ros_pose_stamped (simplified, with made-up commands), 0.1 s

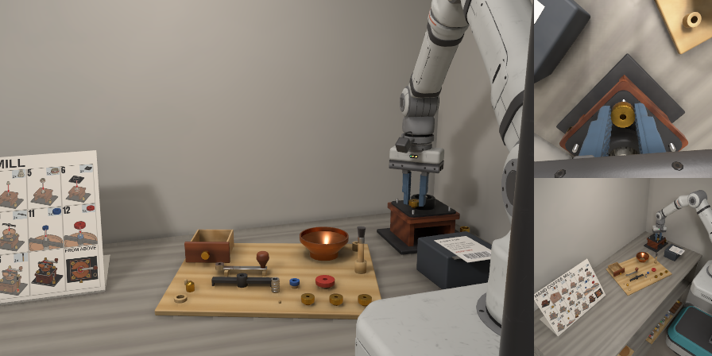R 636 -149 123, 1 0 -100, 70 71 0, 24. Base. Camera -391 449 488, 94 -23 -26, -25 -97 -3
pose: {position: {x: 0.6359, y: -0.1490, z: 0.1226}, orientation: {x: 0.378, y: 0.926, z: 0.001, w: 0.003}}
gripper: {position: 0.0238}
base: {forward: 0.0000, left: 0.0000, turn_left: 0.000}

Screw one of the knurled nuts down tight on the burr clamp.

pose: {position: {x: 0.6348, y: -0.1474, z: 0.1163}, orientation: {x: 0.379, y: 0.926, z: 0.001, w: 0.003}}
gripper: {position: 0.0147}
base: {forward: -0.0001, left: 0.0000, turn_left: 0.000}
